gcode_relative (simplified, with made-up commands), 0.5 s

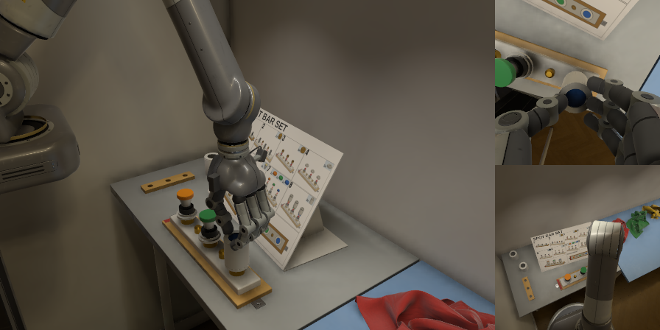R 415 -258 143, 1 -1 -100, 35 -94 1, 26, tips 0 -26 175, 30 21 177, 0 23 176, -30 21 178. Camera 76 -922 664, 43 78 -45, 87 -49 -2

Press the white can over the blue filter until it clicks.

G91 G1 X-0.4 Y-0.2 Z26.1 A0.0 B0.0 C0.0 S54.8
M100 (thumb) 0.0 -24.3 2.4
M100 (index) 0.0 20.1 0.8
M100 (middle) 0.0 18.3 0.5
M100 (ring) 0.0 21.1 1.0
